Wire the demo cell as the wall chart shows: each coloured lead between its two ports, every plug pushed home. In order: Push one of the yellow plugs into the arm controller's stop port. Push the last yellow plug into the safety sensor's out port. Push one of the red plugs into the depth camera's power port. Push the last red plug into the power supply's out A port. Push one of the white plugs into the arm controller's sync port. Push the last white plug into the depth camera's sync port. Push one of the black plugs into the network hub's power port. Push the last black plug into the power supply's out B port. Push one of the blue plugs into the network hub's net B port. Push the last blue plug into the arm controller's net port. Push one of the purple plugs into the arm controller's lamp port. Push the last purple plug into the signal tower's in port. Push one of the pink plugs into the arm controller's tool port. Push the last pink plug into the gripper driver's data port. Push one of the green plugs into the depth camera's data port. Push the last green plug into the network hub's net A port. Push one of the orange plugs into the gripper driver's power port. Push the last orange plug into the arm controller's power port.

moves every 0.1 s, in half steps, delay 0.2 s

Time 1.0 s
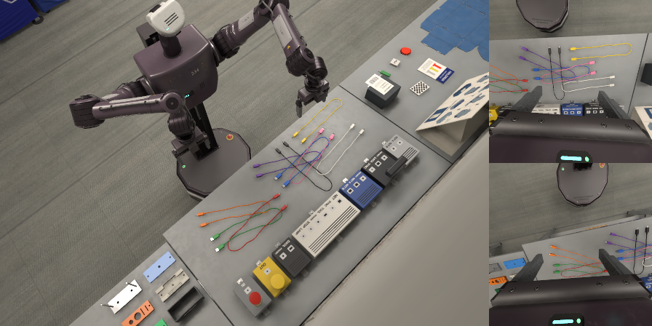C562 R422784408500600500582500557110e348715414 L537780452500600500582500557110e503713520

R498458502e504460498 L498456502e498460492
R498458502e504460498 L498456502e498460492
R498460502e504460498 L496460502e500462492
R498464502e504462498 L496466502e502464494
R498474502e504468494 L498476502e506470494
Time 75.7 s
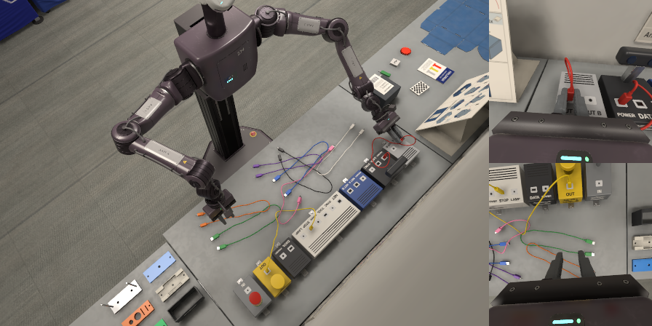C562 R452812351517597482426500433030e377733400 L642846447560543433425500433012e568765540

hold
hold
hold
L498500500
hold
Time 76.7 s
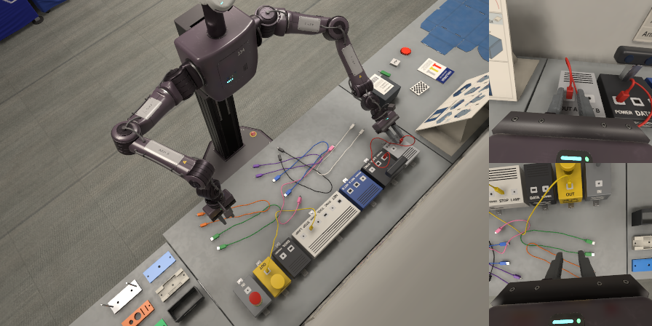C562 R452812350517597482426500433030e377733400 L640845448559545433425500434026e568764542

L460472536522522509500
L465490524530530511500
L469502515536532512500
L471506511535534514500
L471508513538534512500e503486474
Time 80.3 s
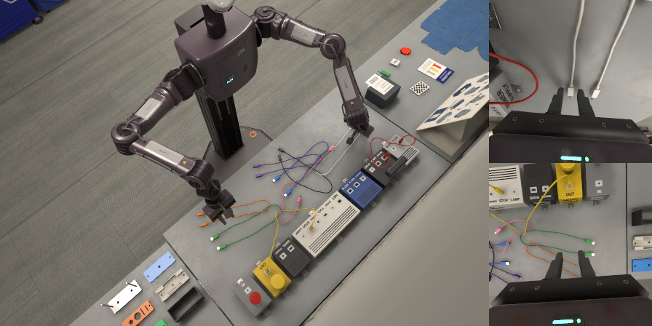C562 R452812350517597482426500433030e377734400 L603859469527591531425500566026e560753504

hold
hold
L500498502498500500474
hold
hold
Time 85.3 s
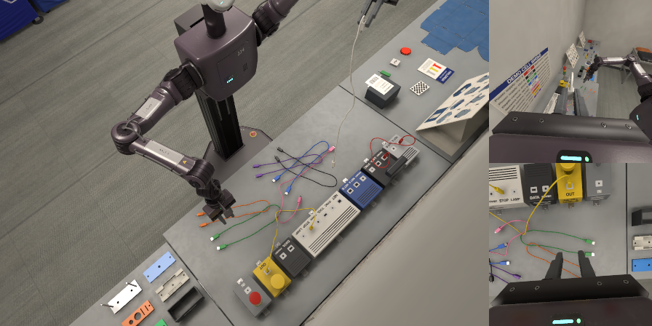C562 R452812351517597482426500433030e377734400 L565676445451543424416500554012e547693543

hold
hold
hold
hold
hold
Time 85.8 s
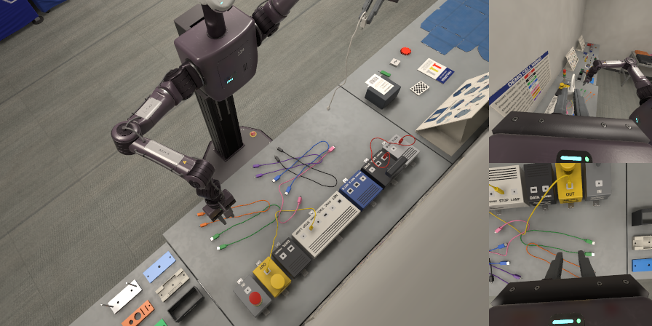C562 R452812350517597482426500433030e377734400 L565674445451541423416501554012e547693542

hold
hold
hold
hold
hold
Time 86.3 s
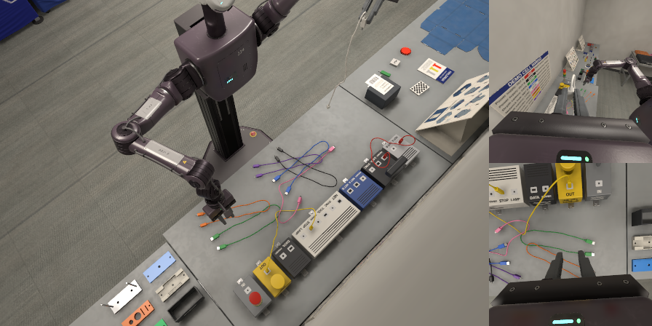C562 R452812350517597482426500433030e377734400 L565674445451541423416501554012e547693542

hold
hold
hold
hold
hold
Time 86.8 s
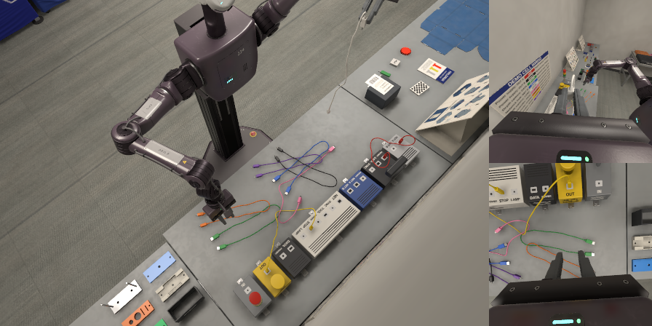C562 R452812350517597482426500433030e377734400 L565674445451541423416501554012e547693542

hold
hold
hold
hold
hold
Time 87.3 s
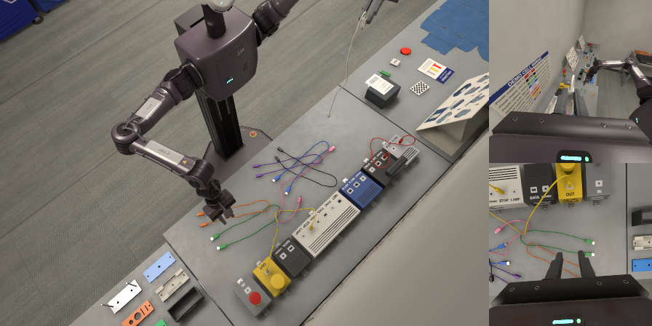C562 R452812350517597482426500433030e377734400 L565674445451541423416501554012e547693542

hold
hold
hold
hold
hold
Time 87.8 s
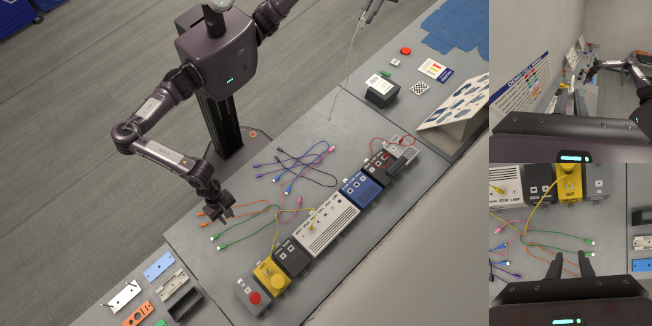C562 R452812350517597482426500433030e377734400 L565674445451541423416501554012e547693542

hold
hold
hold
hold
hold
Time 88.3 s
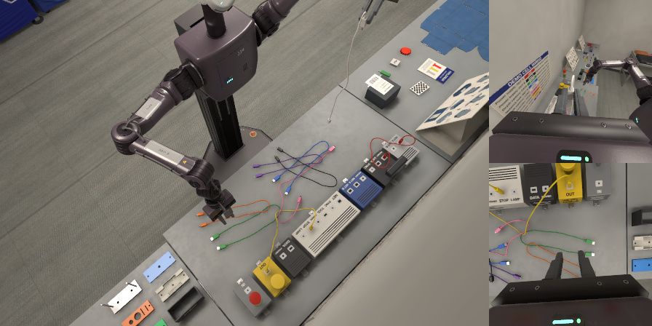C562 R452812350517597482426500433030e377734400 L565674445451541423416501554012e547693542

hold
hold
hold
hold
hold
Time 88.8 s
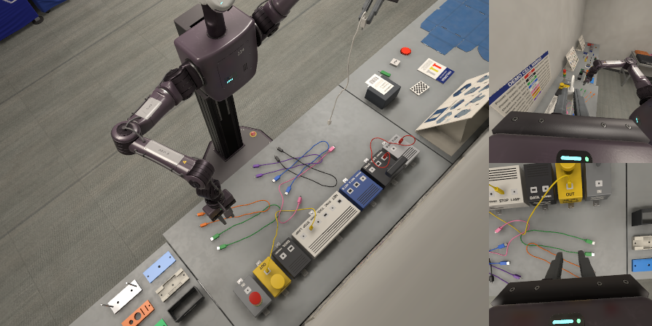C562 R452812350517597482426500433030e377734400 L565674445451541423416501554012e547693542

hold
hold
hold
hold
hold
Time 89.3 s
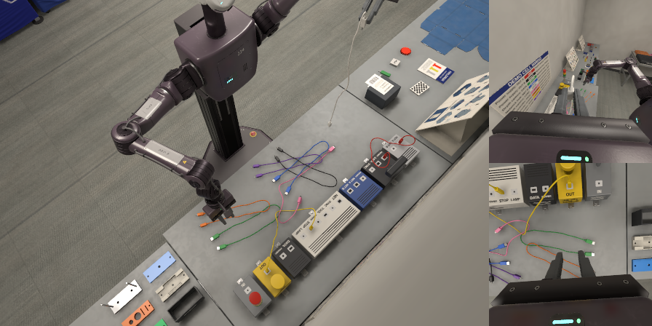C562 R452812350517597482426500433030e377734400 L565674445451541423416501554012e547693542

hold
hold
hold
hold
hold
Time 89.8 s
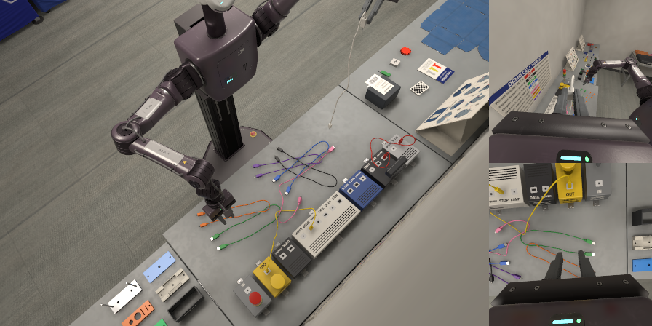C562 R452812350517597482426500433030e377734400 L565674445451541423416501554012e547693542

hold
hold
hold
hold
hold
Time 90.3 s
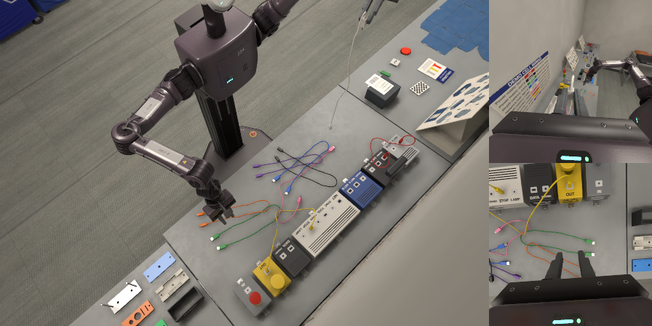C562 R452812350517597482426500433030e377734400 L565674445451541423416501554012e547693542

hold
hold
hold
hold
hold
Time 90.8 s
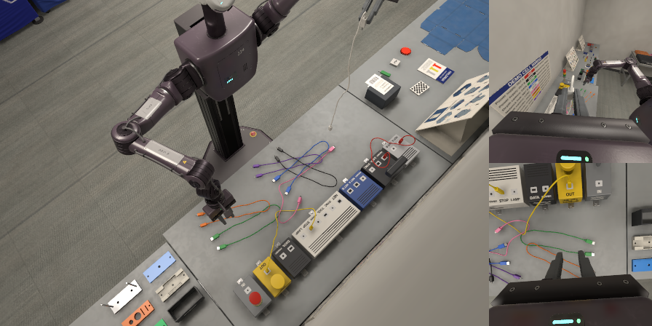C562 R452812350517597482426500433030e377734400 L565674445451541423416501554012e547693542

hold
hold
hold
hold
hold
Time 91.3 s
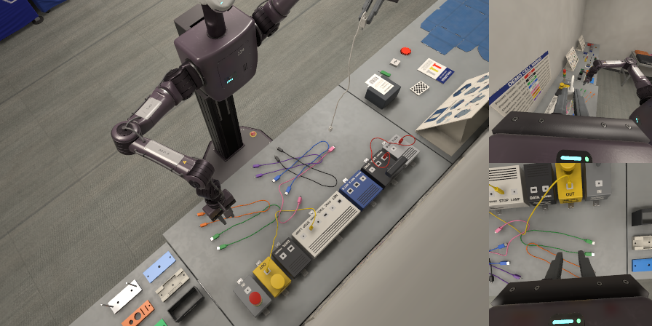C562 R452812350517597482426500433030e377734400 L565674445451541423416501554012e547693542

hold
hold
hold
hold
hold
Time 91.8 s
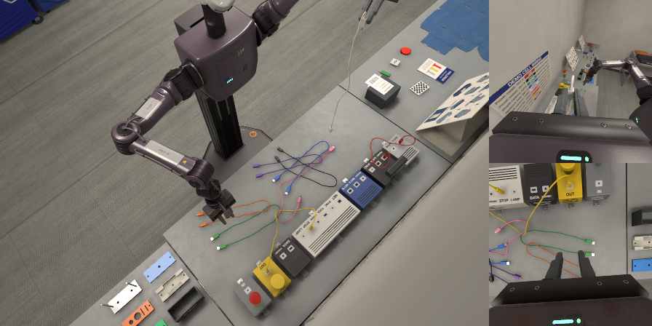C562 R452812350517597482426500433030e377734400 L565674445451541423416501554012e547693542

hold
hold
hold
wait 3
L494504508500502502500
L487512513500504502500
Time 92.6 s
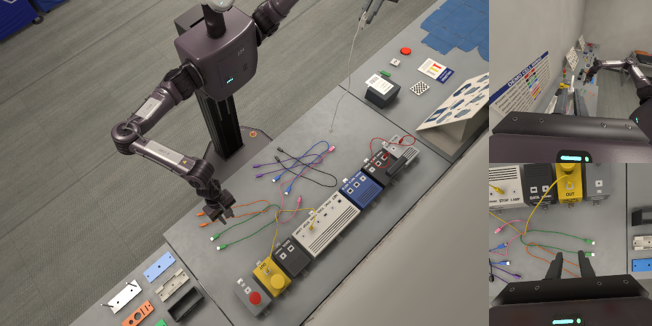C562 R452812350517597482426500433030e377734400 L565674445451541423416501554012e547693542

L479524523500510500500
L470530533500514500500
L466536537500516500500
L464538536500516500500
L462538534500518500500
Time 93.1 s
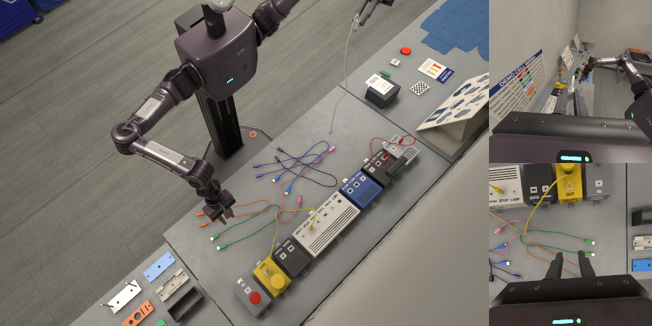C562 R452812350517597482426500433030e377734400 L561679449446541427420500560012e550697548

L462540534500518500500
L464538534500518500500
L464538536500518500500
L462538536500516500500
L464540534500516500500
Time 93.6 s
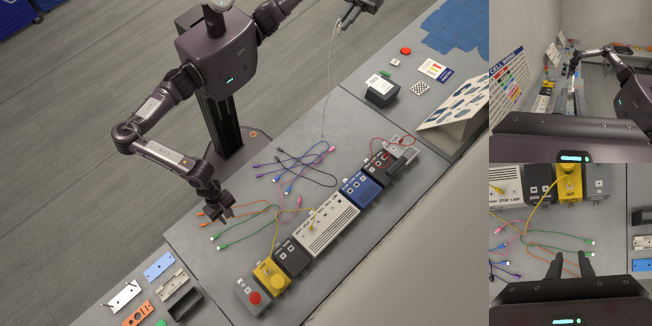C562 R452812351517597482426500433030e377734400 L552690458435541436430500572012e556706557

L469546531500514500500
L473552523500510500500
L481564515500506500500
L488574507
L494582500500498500500
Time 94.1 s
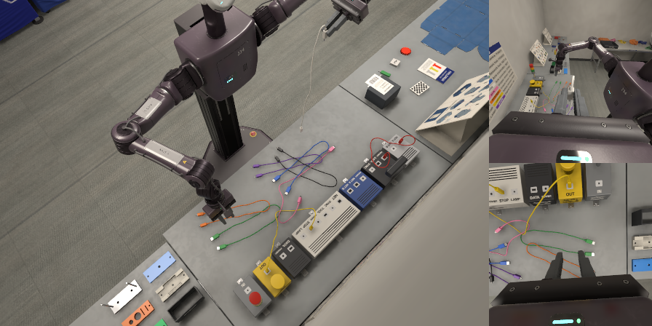C562 R452812351517597482426500433030e377734400 L543702466427541445440501580012e560717564

L498588494500494500500
L499594486500488500500
L499596476500484500500
L498600464500478500500
L496604454500470500500
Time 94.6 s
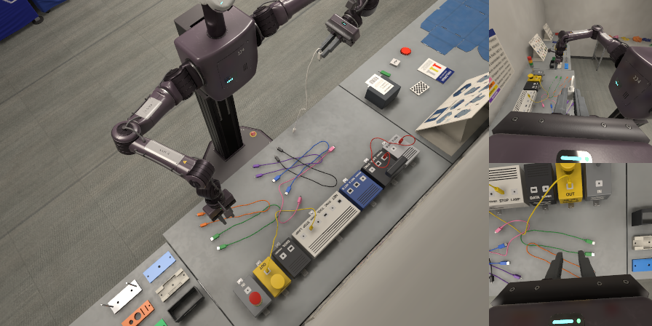C562 R452812351517597482426500433030e377733400 L542726465429541443437501578012e561733573

L496606446500464500500
L497606442498462500500
L497606438498462500500
L497608438500462500500
L497610438500462500500
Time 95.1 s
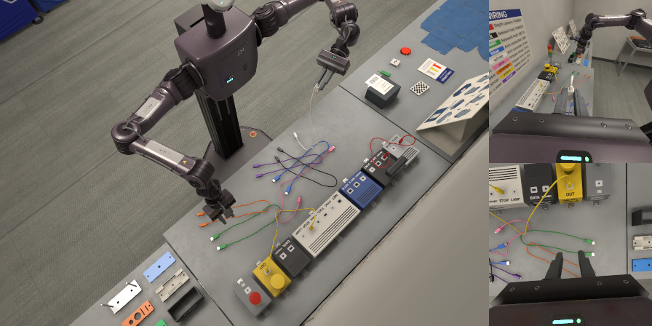C562 R452812351517597482426500433030e377733400 L541755451447541425418500558012e559742579

L497608438500460500500e522510457
L497608440500460498500e529512441
L497608440500462498500e531520427
L497610438500462500500
L499610438500462498500
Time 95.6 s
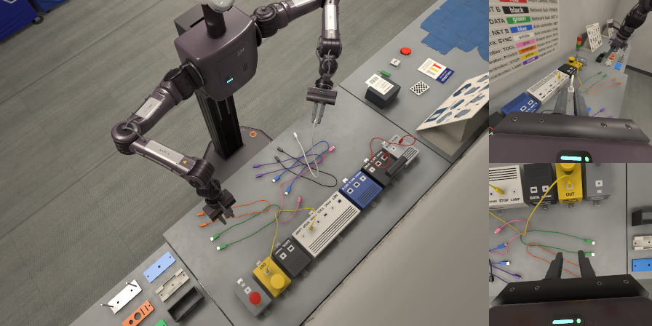C562 R452812351517597482426500433030e377733400 L540785433477541412403500525012e564746570

L499608438500462498500
L501600434498462498500
L509584424500462498500e492562377
L516566415500462498500e480554375
L526544403500462498500e467548378
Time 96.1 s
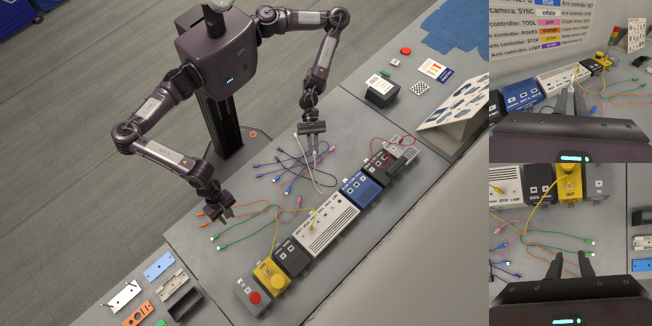C562 R452812350517597482426500433030e377733400 L540814415509541409401500490012e569760543

L535528395500462498500
L539520396500462500500
L542520402500462500500
L546528418500464498500
L543536434500468498500
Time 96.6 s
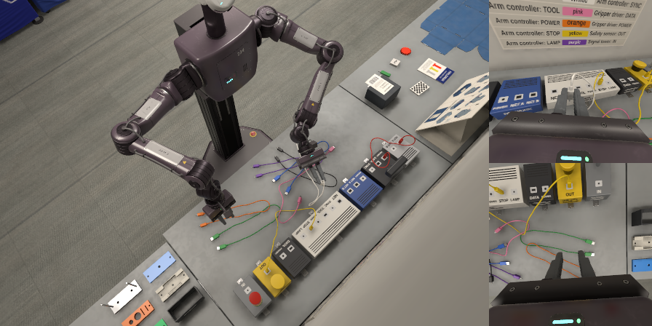C562 R452812350517597482426500433030e377734400 L547827388541541418411500455012e559773512

L530538459500478498500
L517536481498486500500
L510526494
L504514500
L500506500
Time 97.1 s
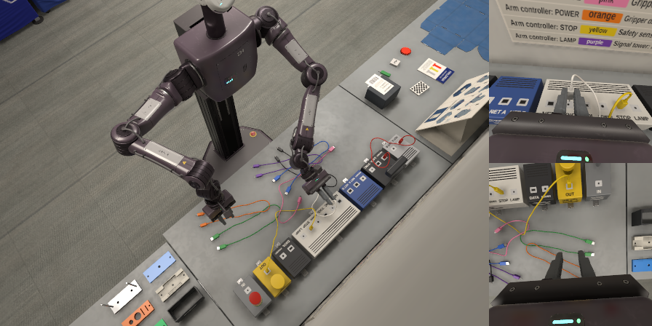C562 R452812350517597482426500433030e377734400 L556838373560541431425500434012e542781493

L500504502
hold
L500498502
hold
hold
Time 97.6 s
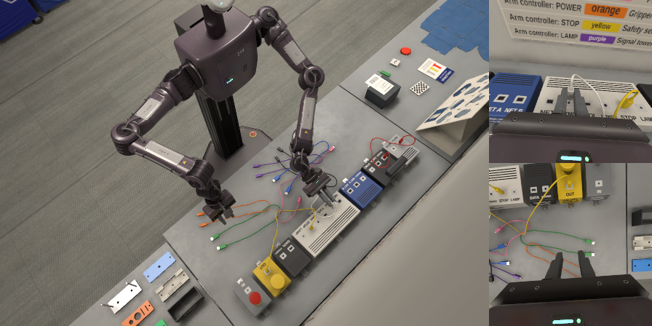C562 R452812350517597482426500433030e377734400 L557840372561540431425500434012e540782492

hold
hold
hold
L500496504
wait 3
L502504502498500498500
L502510502
L502514502498500498500
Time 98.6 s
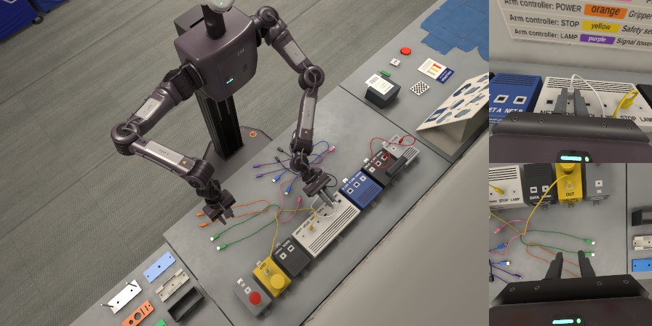C562 R452812350517597482426500433030e377734400 L557840372561540431425500434012e540782492

L500516502
L500518504
L500522504500500500500
L500532504
L500538504
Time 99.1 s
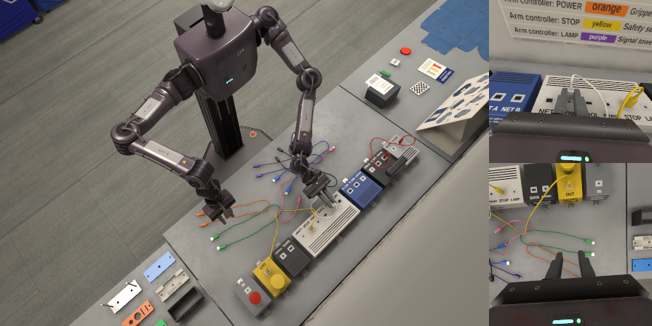C562 R452811351517597482426500433030e377733400 L557843372562538431425500434012e538783491

L502540502
hold
L500512504
L500506504
L500504502
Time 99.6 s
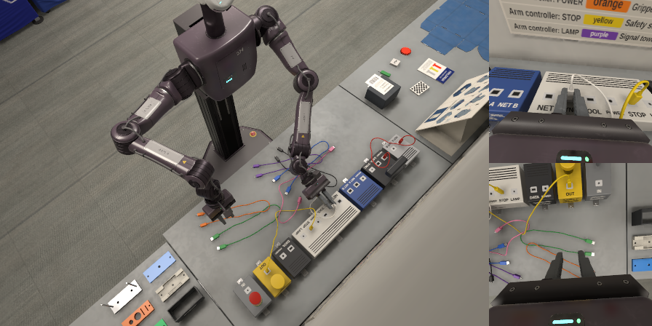C562 R452812351517597482426500433030e377733399 L557846372562537431426500433012e535785489

hold
hold
hold
L500504504502500502514
hold
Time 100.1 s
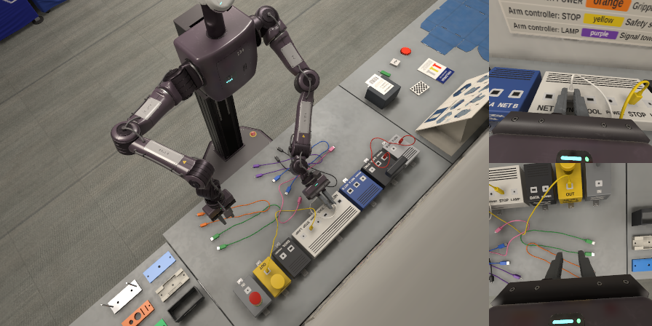C562 R452812351517597482426500433030e377733400 L557846372562538431425500433012e535785490

hold
hold
hold
L500496504e496488490
Le499474480
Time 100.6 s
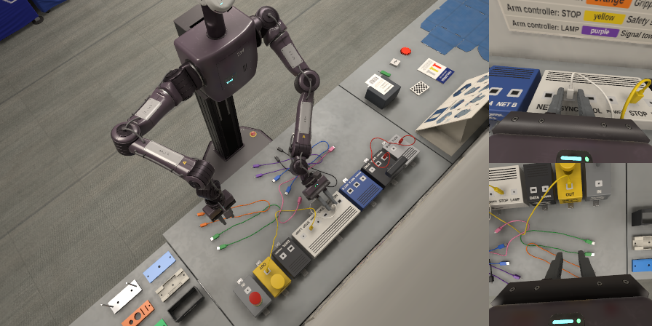C562 R452812350517597482426500433030e377734400 L557847372562539431425500433026e536785490

Le497468478
Le495470476
Le491470476
L500496504500500500500e489472477
L491488512e501472488
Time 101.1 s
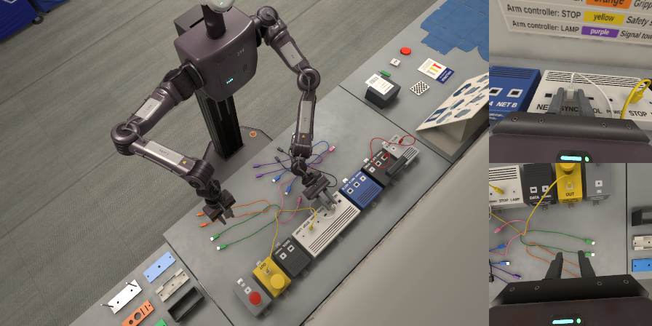C562 R452812350517597482426500433030e377733400 L557847372561538431425500433026e536778486

L481480525504502502500
L472468545510504506500
L463458560516506511500
L461462574523510517500
L464472586531512521500
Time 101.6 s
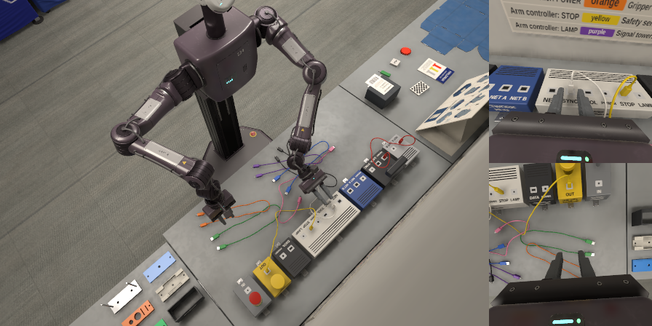C562 R452812350517597482426500433030e377734400 L552842379559544432424501435026e542769487

L468482593537516524500
L472488593541518524500
L474492595543516524500
L471496599543516524500e515492525
L471502599543516524500e513472513
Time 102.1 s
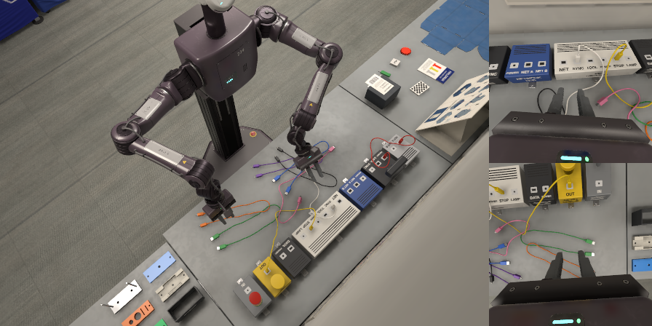C562 R452812351517597482426500433030e377734400 L543836402538574444415504447026e558765504

L471504599545514522500
L471508599547516520500e504466494
L470514597545516520500e503450488
L472518597545514520500e499448484
L469520599547516518500e493450478
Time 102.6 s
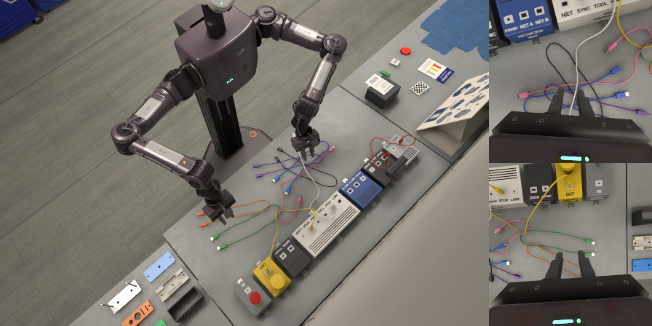C562 R452812350517597482426500433030e377734400 L536838429515596476407505463026e562759508

L469524599547516518500e487454469
L470528597547516516500e480460461
L470530593545516516500e472466455
L472530589543516514500e468472451
L479522569534512512500e468482457
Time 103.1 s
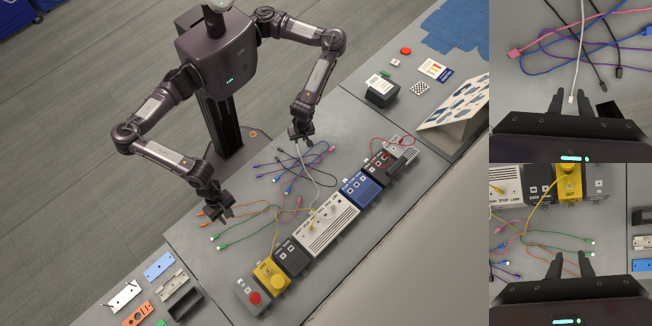C562 R452812350517597482426500433030e377734400 L528845455499598518402503478026e560746503

L488514545522508507500e473488467
L495510526512504505500e481494477
L498506510e492502490
L498504504e494506494
hold
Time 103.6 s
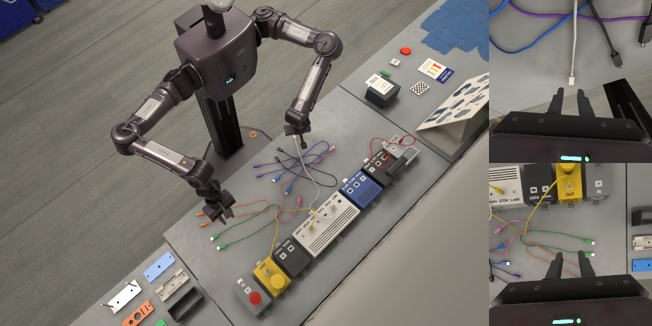C562 R452812350517597482426500433030e377733400 L524850468495591541401500487026e553740494

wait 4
L500500502
hold
hold
L500512504
L500524504498498500500
L500536504498496500500
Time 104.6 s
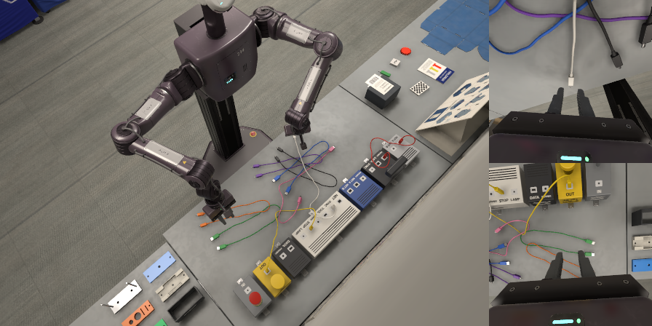C562 R452812350517597482426500433030e377734400 L524850468495591541401500487026e553741493

L500540506500496500500
L500534504
L500522502500498500474
hold
L500500504
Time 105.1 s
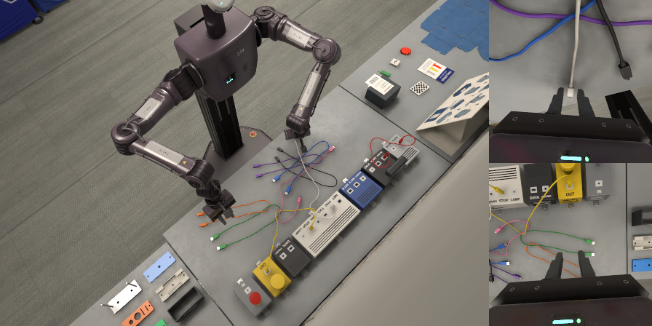C562 R452812350517597482426500433030e377734400 L524859469493591540401500484026e552747492

L500498504498500498500
hold
hold
L500496502
L500480502494498500500
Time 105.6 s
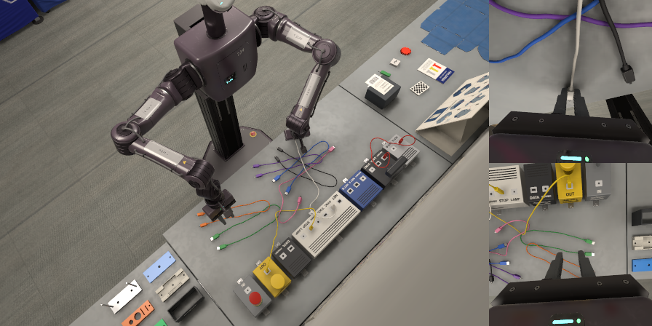C562 R452812350517597482426500433030e377734400 L524861469494592540401501483012e552748492

L504462500488496499500
L520448493480492495500
L539444482470490493500
L561454469462488488500
L580468458459484486500
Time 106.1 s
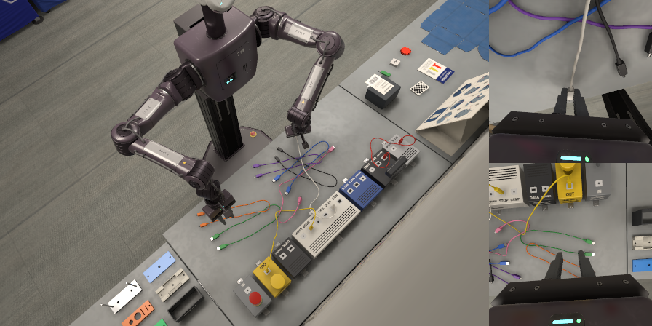C562 R452812350517597482426500433030e377734400 L526853468494595531402501480012e557742499

L588474452457484486500
L588476452457484484500
L586480454457484482500e523514573
L584482456457486482500
L586486458459486482500
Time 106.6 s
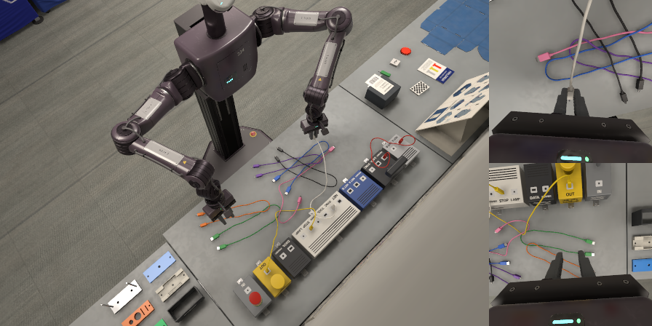C562 R452812350517597482426500433030e377734400 L547844456505600493406502466012e566735520

L586488458459484480500
L584492458457484478500
L580494456457486478500
L578496457459486478500e505542524
Re506502496 L578498457461486478500e502546510
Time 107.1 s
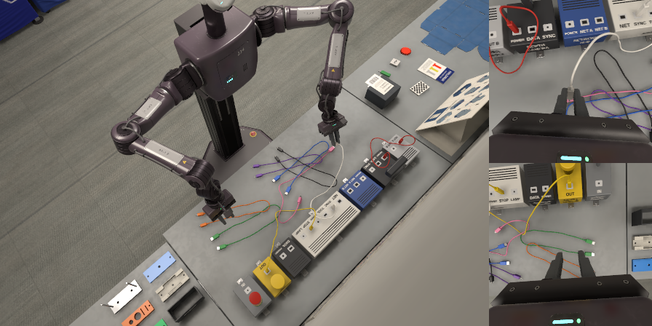C562 R452812350517597482426500433030e377733400 L570840443526587457413502451012e570741536

Re506492498 L572502457465486476500
L564502455467488476500e497542474
L554502452471488479500e494554466
L548502450475490481500
L542504452479492483500
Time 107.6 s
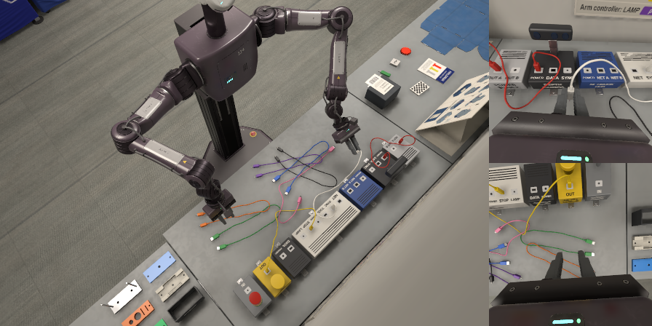C562 R452812351517597482426500433030e377733400 L591840430549560437420501440012e570752537

L536504456483494485500
L526502463
L517502475496500498500
L513500485
L506500492
